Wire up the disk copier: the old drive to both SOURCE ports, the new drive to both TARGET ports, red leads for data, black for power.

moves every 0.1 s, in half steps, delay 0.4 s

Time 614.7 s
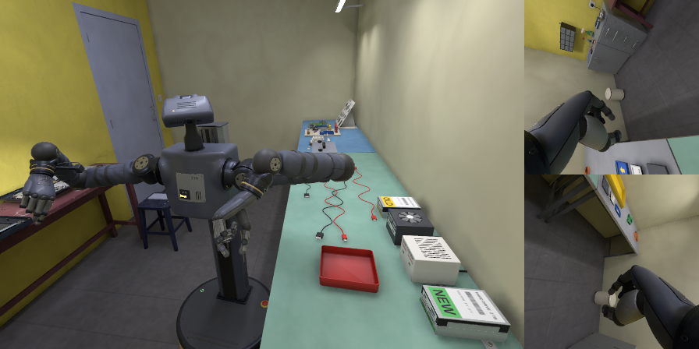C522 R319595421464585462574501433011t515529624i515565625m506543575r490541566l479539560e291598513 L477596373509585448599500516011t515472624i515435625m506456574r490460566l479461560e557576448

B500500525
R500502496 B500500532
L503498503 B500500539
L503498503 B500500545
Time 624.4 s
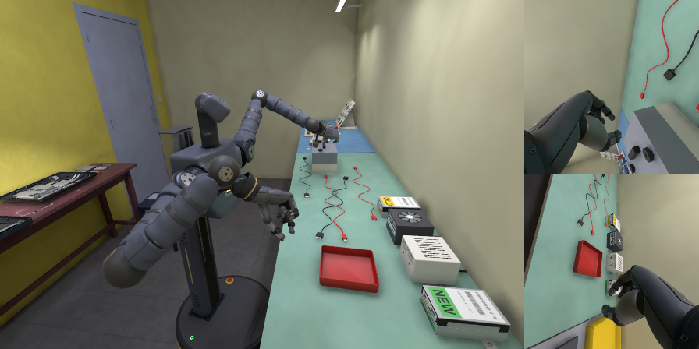C522 R509595389536585461573501569011t515529624i515565625m506543575r490541566l479539560e417598367 L590601617515561578402501518011t515472624i515435625m506456574r490460566l479461560e492535611

L507496506499500498500e499510509
L514490512500502496500e497520519
L519484520499502494500e495530528
L524480527501502491500e495538535
L531476532502504488500e497550538
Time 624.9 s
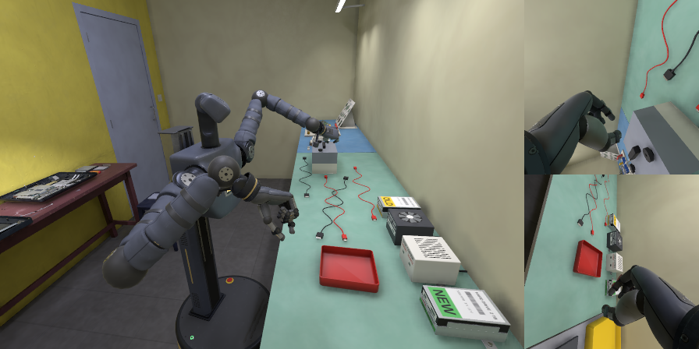C522 R509595389536585461573501569011t515529624i515565625m506543575r490541566l479539560e417598367 L591601618514561578402500518011t515472624i515435625m506456574r490460566l479461560e493534610

L534476538501504487500e498562542
L535476546501502487500e501572543
L535478552503498486500e505582543
L535484557503496486500e512592538
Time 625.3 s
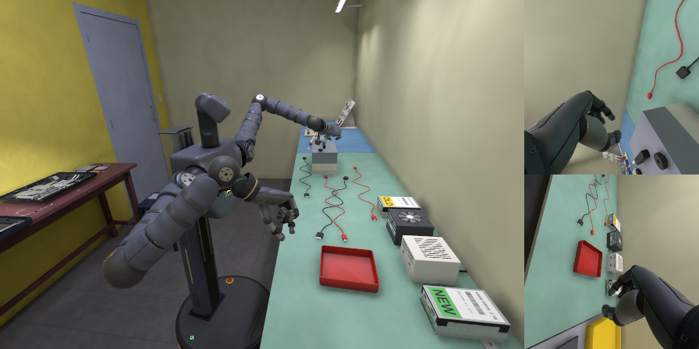C522 R509595389536585461573501569011t515529624i515565625m506543575r490541566l479539560e417598367 L595597622519560578402506519011t515472624i515435625m506456574r490460566l479461560e492540616

L535492557502496488500e520602531
L533500558502496490500e526606521
L534510555501494493500e531606511
L534524549500492496500e539604501
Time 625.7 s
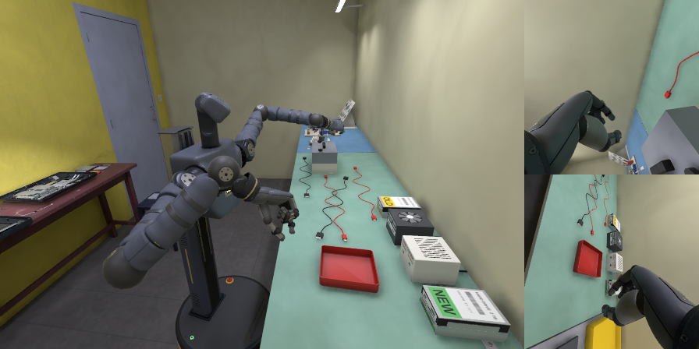C522 R509595389536585461573501569011t515529624i515565625m506543575r490541566l479539560e417598367 L603592633525557578403516519011t515472624i515435625m506456574r490460566l479461560e492556625

L536536539502492499500
L539544525501494502500
L540552513499496507500
L540554498498498510500
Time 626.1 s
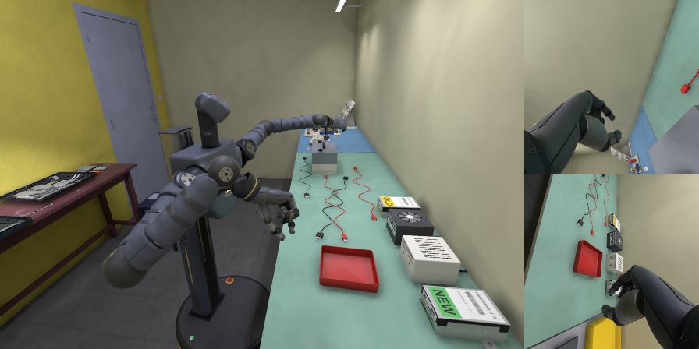C522 R509595389536585461573501569011t515529624i515565625m506543575r490541566l479539560e417598367 L612594646524556579403522515011t515472624i515435625m506456574r490460566l479461560e500584630

L540556483498500512500e557564450
L540554472498500512500e556560443
L541552463498502512500e554548442
L538544458501504513500e548534445
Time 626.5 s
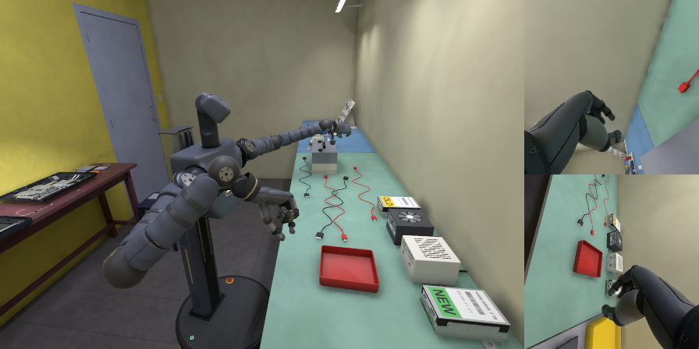C522 R509595389536585461573501569011t515529624i515565625m506543575r490541566l479539560e417598367 L620605650519558579402517511011t515472624i515435625m506456574r490460566l479461560e512603622

L533538455501506513500e541528448
L530530457500506511500e534520453
L523522462499506509500e527512462
L517516469501504506500e520510470
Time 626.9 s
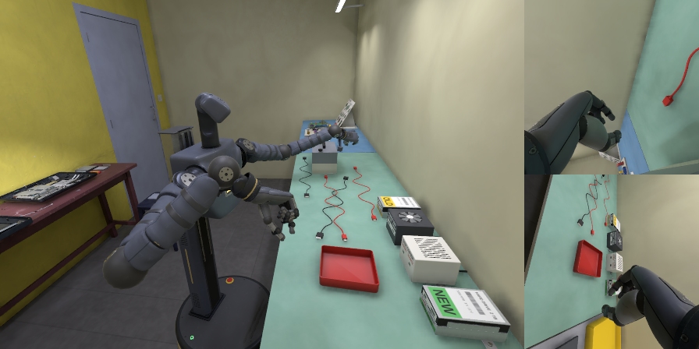C522 R509595389536585461573501569011t515529624i515565625m506543575r490541566l479539560e417598367 L629616642515560578401508513011t515472624i515435625m506456574r490460566l479461560e523613610

L511510480500504504500
L505504491
hold
hold
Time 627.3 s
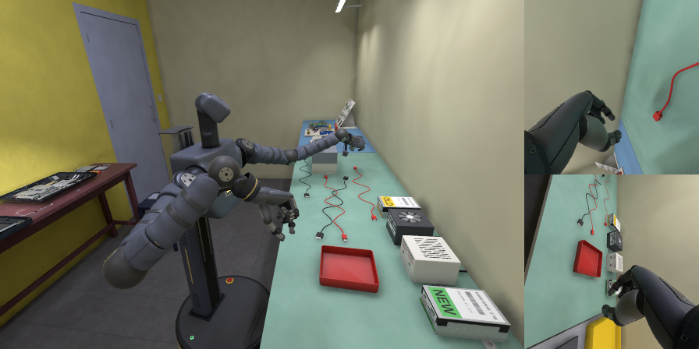C522 R509595389536585461573501569011t515529624i515565625m506543575r490541566l479539560e417598367 L634621634514561578401501517011t515472624i515435625m506456574r490460566l479461560e529616603

hold
L500500500
L501512506
L502534514
L504556524
L504574531
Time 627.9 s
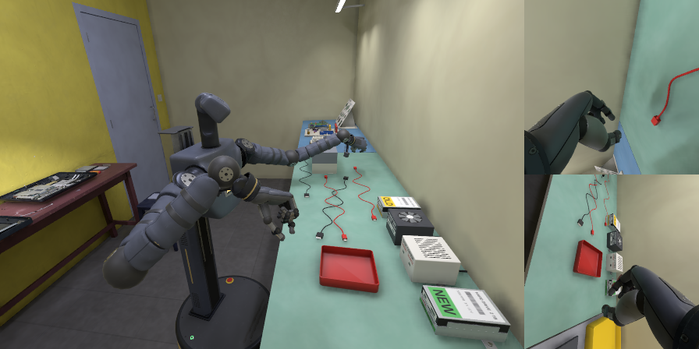C522 R509595389536585461573501569011t515529624i515565625m506543575r490541566l479539560e417598367 L635622632514562578402500518011t515472624i515435625m506456574r490460566l479461560e530617600

L504574529499498498500
L504560520
L502536510
L501514502
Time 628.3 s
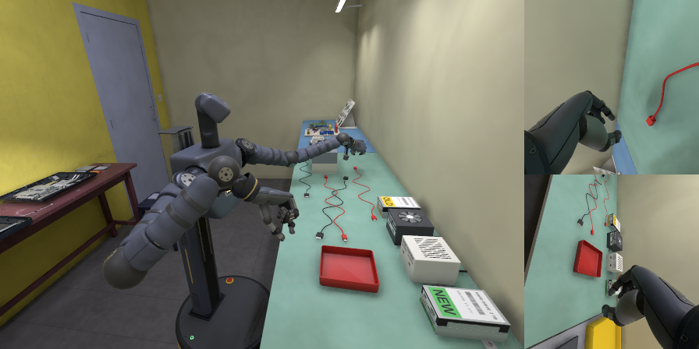C522 R509595389536585461573501569011t515529624i515565625m506543575r490541566l479539560e417598367 L635629635514562578402500518011t515472624i515435625m506456574r490460566l479461560e529618600

hold
L499500498
hold
L500510500
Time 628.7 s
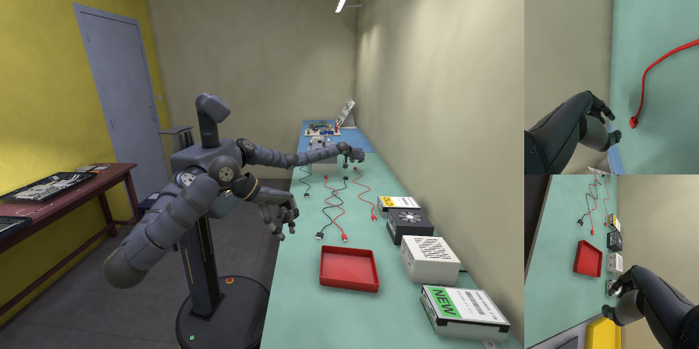C522 R509595389536585461573501569011t515529624i515565625m506543575r490541566l479539560e417598367 L636642640514562577401501517011t515472624i515435625m506456574r490460566l479461560e528621600

L500526500501502502500
L499538498
L499540498
L498536501
L498528501
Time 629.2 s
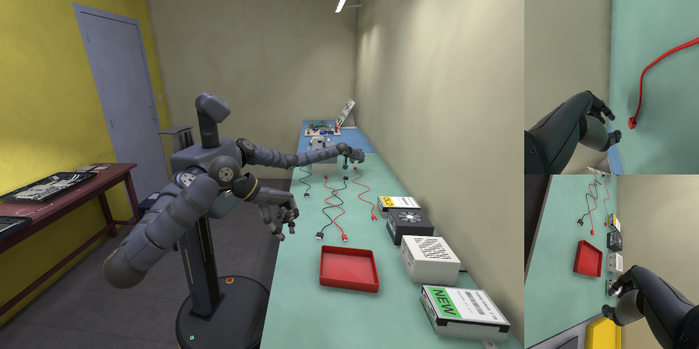C522 R509595389536585461573501569011t515529624i515565625m506543575r490541566l479539560e417598367 L636643640514562577401501517011t515472624i515435625m506456574r490460566l479461560e528622600

L500518500
hold
hold
hold
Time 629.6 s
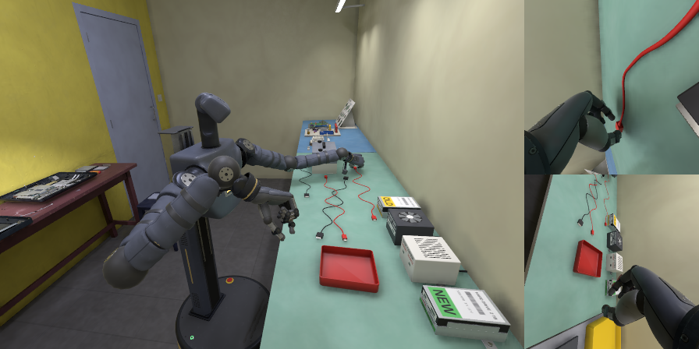C522 R509595389536585461573501569011t515529624i515565625m506543575r490541566l479539560e417598367 L636651640514561578402500518011t515472624i515435625m506456574r490460566l479461560e527624599

Lt500495500i500504500
hold
Li501505500
Lt501496500i501506500
Lt501496500i501506500
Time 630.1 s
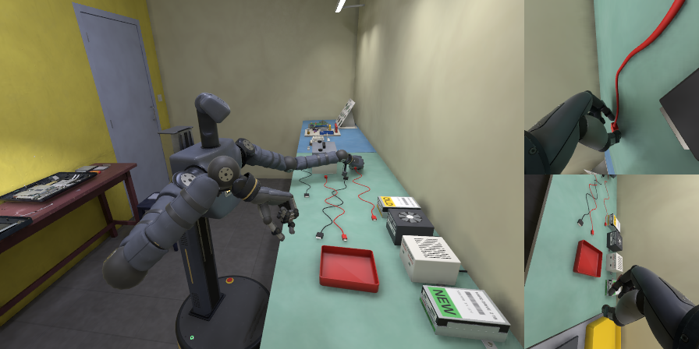C522 R509595389536585461573501569011t515529624i515565625m506543575r490541566l479539560e417598367 L636653640514561578402500518011t514472624i515435625m506456574r490460566l479461560e527625598

Li501507499
Lt500496500i501508499
Lt500496500i501508499
Lt500496500
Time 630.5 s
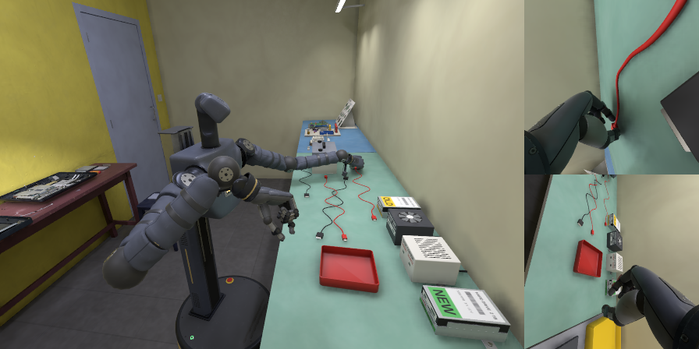C522 R509595389536585461573501569011t515529624i515565625m506543575r490541566l479539560e417598367 L636653640514561578402500518005t515466624i515438626m506456574r490460566l479461560e527625598

Lt500496500i501506499
Lt500496499i501508498m500500499r500500499
Lt501491497i502513496m500500497r500500497l500500498
Lt501490497i503514496l501500497
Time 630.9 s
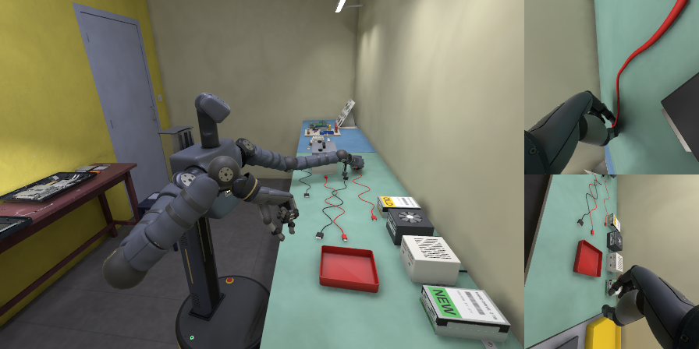C522 R509595389536585461573501569011t515529624i515565625m506543575r490541566l479539560e417598367 L636653639514561578402500518000t515462624i516443626m506456574r490460566l479461560e527625598

Li502513496m500500497r500500497
Lm500500497r500500497l501499497
Lt501490497i502513496m500500497r500500497
Lm500500497r500500497l500500498
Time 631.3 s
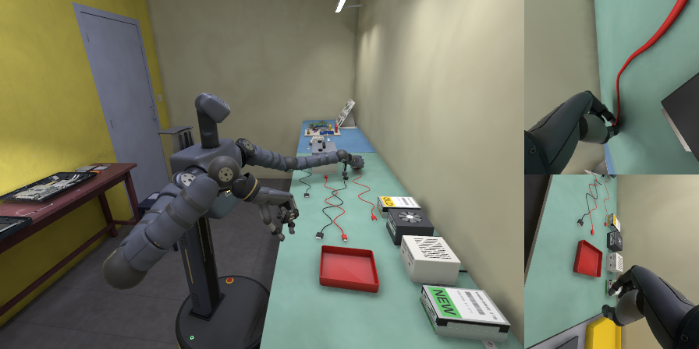C522 R509595389536585461573501569011t515529624i515565625m506543575r490541566l479539560e417598367 L636653639514561578402500518000t515461625i516444627m506456573r490460565l479461559e527625598

Lm500500497r500500497l500500498
hold
Li502513496m500500497r500499497l500499498
hold
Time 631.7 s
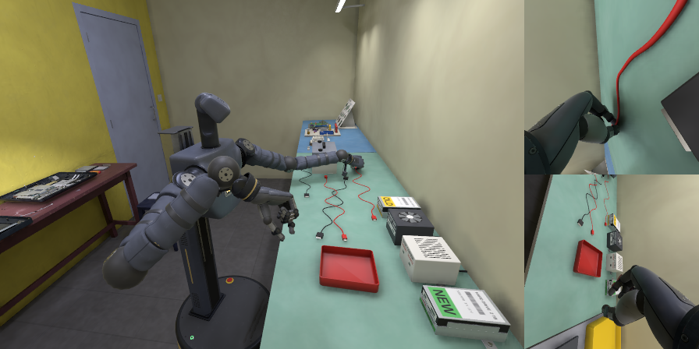C522 R509595389536585461573501569011t515529624i515565625m506543575r490541566l479539560e417598367 L636653639514561578402500518000t515461625i516445627m506456569r490460561l479460555e527625598

L498496501m500500497l500499498
L498480501m500499498r499499499
L498456496t500490497i501511496l500499499
L497436484t500492498i501508498m500499501r499499500l500500501
L495426474500502500500t500493498m500500503r500500502
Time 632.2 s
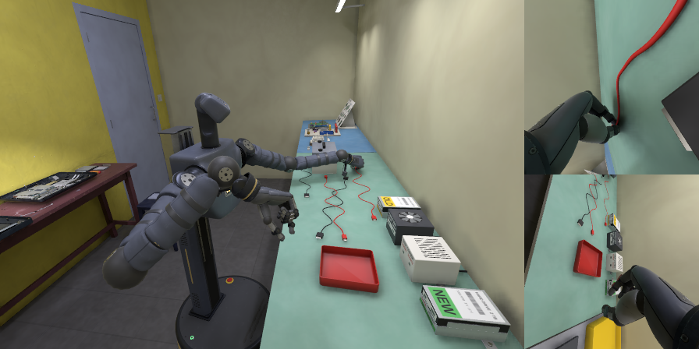C522 R509595389536585461573501569011t515529624i515565625m506543575r490541566l479539560e417598367 L636653639514561578402500518000t515461625i517446626m506456565r491459557l479459552e527625599

L491424469l501501502
L484424468498504501500m500501503r500500502l501501502
L477422466496508502500
L469422468496512502500
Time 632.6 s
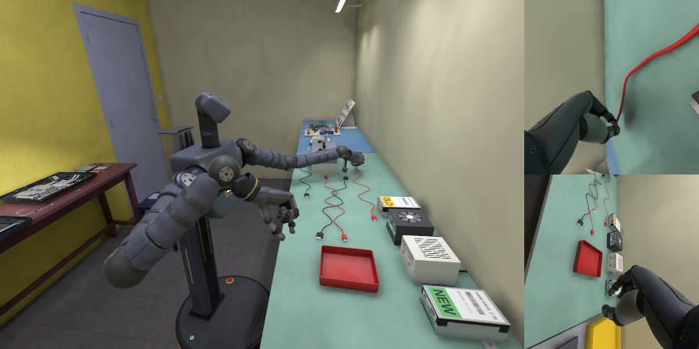C522 R509595389536585461573501569011t515529624i515565625m506543575r490541566l479539560e417598367 L636645638514562578402500518000t515462625i516446626m506455563r490458557l478459551e527623600

L463424468494514502500
L460426467493516503500t500491497i501510497
L461428469493516503500t500490497i501511497m500500499
L465440474494514502500t500489496i501512496m500499498r500499499l500499499
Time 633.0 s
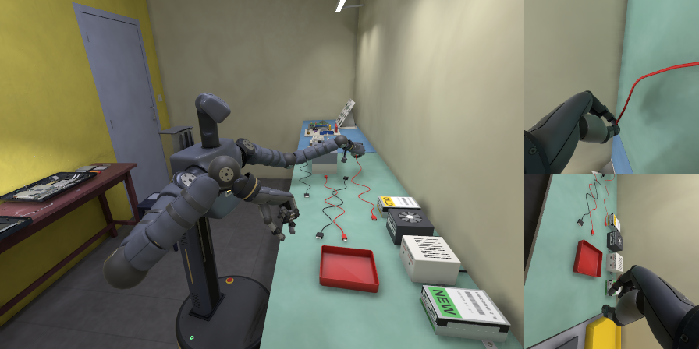C522 R509595389536585461573501569011t515529624i515565625m506543575r490541566l479539560e417598367 L632626630518563576403500523000t515462625i517446626m506456567r490458559l479460554e525619604

L474454480496510502500t501488496i502512496r500499498l500499498
L485472489498506501500t501490497i502511497m500499498
L494488496i502510497
Lt500493498i501508498m500501500
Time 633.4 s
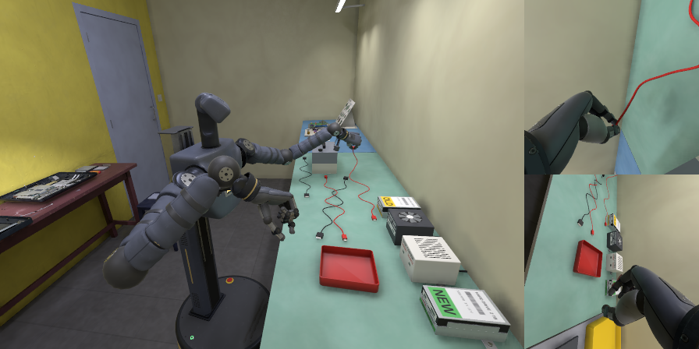C522 R509595389536585461573501569011t515529624i515565625m506543575r490541566l479539560e417598367 L625612624524566571406499533000t515462625i517446626m506456567r490458559l479460554e523617609

Lm500501502r500501501l500501501
Lr500501502l500501502
Lm500500502
L501500497
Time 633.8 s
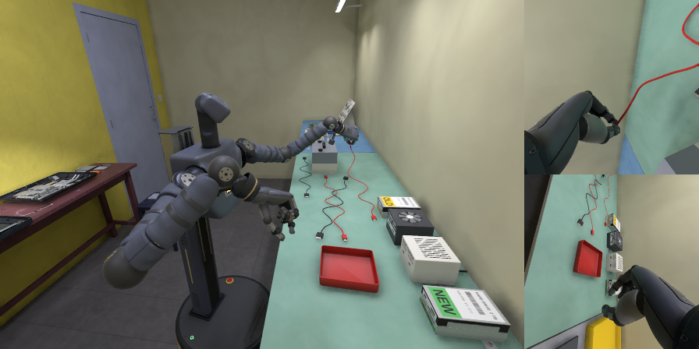C522 R509595389536585461573501569011t515529624i515565625m506543575r490541566l479539560e417598367 L621605621528567569408499538000t515462625i517447626m506455565r490458558l478459552e522614611

R501500502 B500500502
R503500503 L503500497 B500500504
R506500504500498500500 L504500494 B500500506
R506500504 L505500491500502500500 B500500507
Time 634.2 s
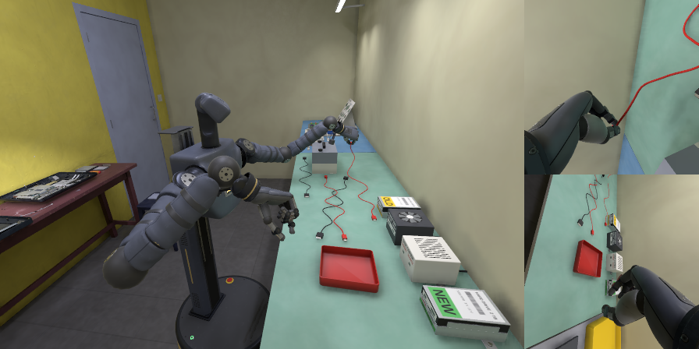C522 R509595389536585461573501569011t515529624i515565625m506543575r490541566l479539560e417598367 L621605621528567569407499538000t515463625i517447626m506456567r490459559l478460554e522614611

R506500504500498500500 L508500488 B500500509
R506500504 L510500483500504500500 B500500511
R506500504500498500500 L512500477 B500500513
R506500504 L515500474500504500500 B500500514
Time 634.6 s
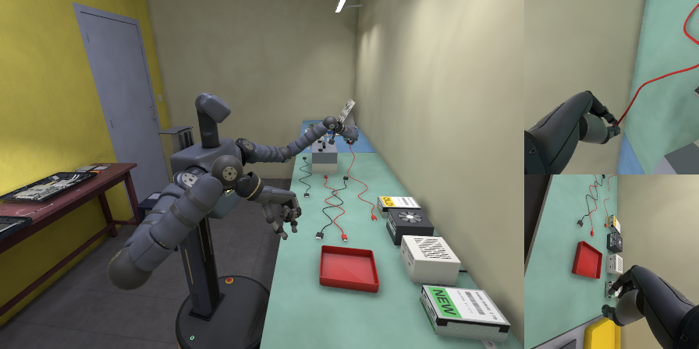C522 R512595391537585462571501570011t515529624i515565625m506543575r490541566l479539560e421599367 L620605622527567569407499537000t515463625i517447626m506456567r490459559l478460554e521615611

R506500504 L518500471499506498500 B500500515
R504498505 L520500465499506498500 B500500516
R504498505500498500500 L523500462500506500500 B500500518
R504500505 L526500459500506500500 B500500519
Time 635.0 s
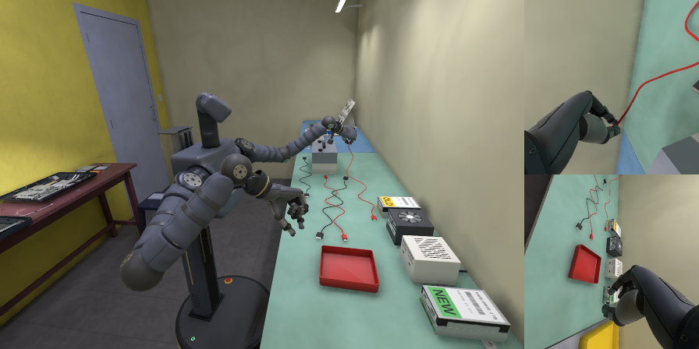C522 R517595394538585464568501573011t515529624i515565625m506543575r490541566l479539560e426600366 L619605624526567569407499536000t515463625i517447626m506456567r490459559l478460554e520615612

R505502502 L527500456500506500500 B500500520
R503500503 L529500451500508500500 B500500521
R503500503500498500500 L531498450500508500500 B500500522
R502500504 L530500448500508500500 B500500523
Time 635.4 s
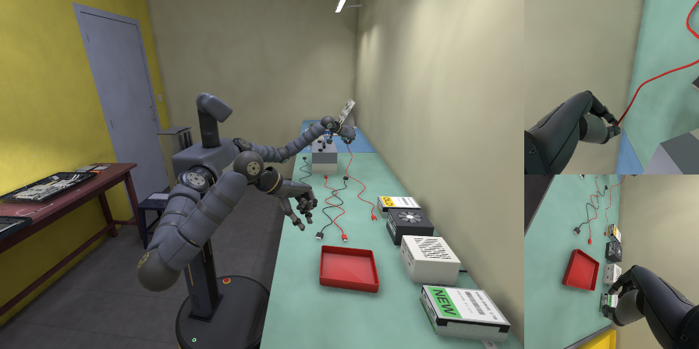C522 R524595400540585466563501577011t515529624i515565625m506543575r490541566l479539560e436601367 L618605626526567569406500535000t515463625i517447626m506456567r490459559l478460554e519615612

R502500504 L533500445500510500500 B500500524
L535500444500510500500 B500500524
R501500502 L536498441499510498500 B500500524
L537500439500510500500 B500500524
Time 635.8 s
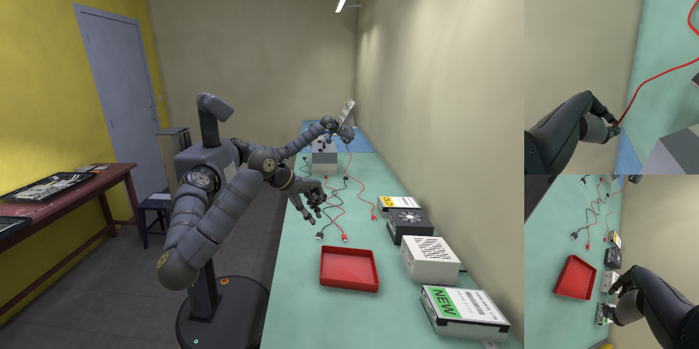C522 R531595407543585469558501582011t515529624i515565625m506543575r490541566l479539560e446601367 L617605628525567570406499534000t515463625i517447626m506456567r490459559l478460554e518615611

L537500439500510500500 B500500524
L539500438500510500500 B500500524
R501498502 L537500439500508500500 B500500524
L538498440499508498500 B500500524
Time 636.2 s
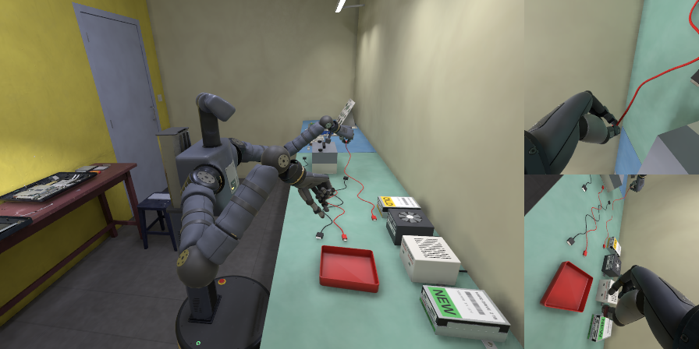C522 R538595415545585472551501586011t515529624i515565625m506543575r490541566l479539560e457602369 L616605628525567570406500534000t515463625i517447626m506456567r490459559l478460554e517614611

R500500500 L538500440499510498500 B500500523
R499500498 L536500441500510500500 B500500523
R498500496 L535500439500510500500 B500500522
R498500496 L534498442500510500500 B500500521
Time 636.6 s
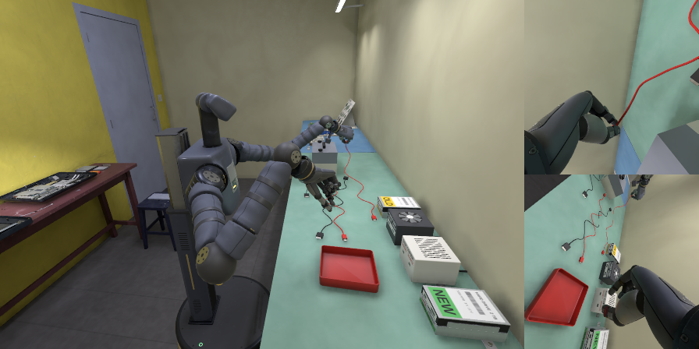C522 R545595423547585476545501589011t515529624i515565625m506543575r490541566l479539560e467602371 L616605629525567570406499534000t515463625i517447626m506456567r490459559l478460554e516613609

R497500497 L535500444500508500500 B500500520
R497500497 L534498447500508500500 B500500519
R496500495500502500500 L531500450500508500500 B500500518
R498500494 L530498453500508500500 B500500516
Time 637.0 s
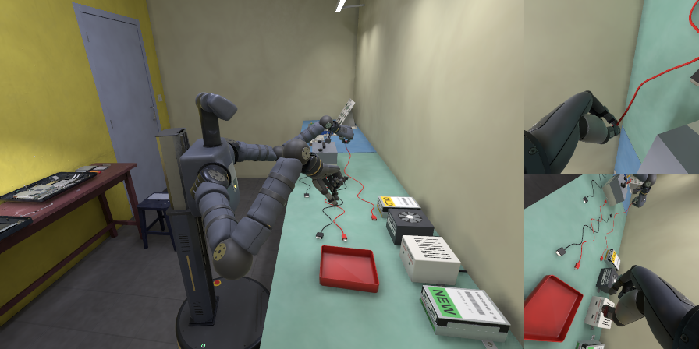C522 R551595431548585479539501592011t515529624i515565625m506543575r490541566l479539560e476602374 L616605628525567570406500534000t515463625i517447626m506456567r490459559l478460554e515611608

R498498494 L528500453500508500500 B500500515
R498498494 L525500457499508498500 B500500513
R496500495500502500500 L523500462499506498500 B500500512
R496500495 L520500465500504500500 B500500510
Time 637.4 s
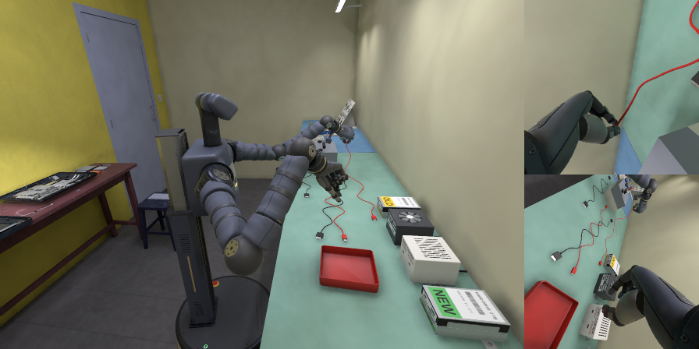C522 R554595437549585481534501594011t515529624i515565625m506543575r490541566l479539560e483601376 L617605628525567570406499534000t515463625i517447626m506456567r490459559l478460554e514609606

R498500494 L518500471500504500500 B500500509
R497500493500502500500 L517498473500504500500 B500500507
R495500493 L514498477500504500500 B500500505
R495500493 L511500480500504500500 B500500503
